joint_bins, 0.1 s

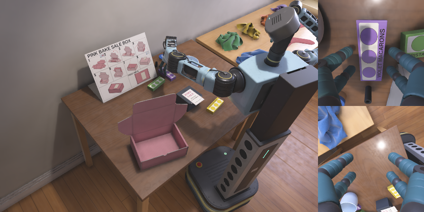R joints 95 93 -62 127 110 -116 -130, 310 -367 305, 0 0 -100, -98 21 0, 55, tips 18 -36 131, 19 36 131, -19 36 131, -19 -35 131. L joints 83 26 -99 55 92 -77 -44, 600 213 45, 0 0 -100, -29 96 0, 56, tips 18 36 131, 19 -37 131, -19 -36 131, -19 36 131. Torso joints 663. Base. Camera -522 892 1093, 59 -34 -73, -43 -90 7

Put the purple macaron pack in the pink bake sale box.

128 128 128 128 128 128 128 128 128 128 128 128 128 128 128 128 128 128 128 128 126 127 128 125 127 130 127 128 128 128 128 128 128 128 128 128 128 128 128 128 128 128 128 128
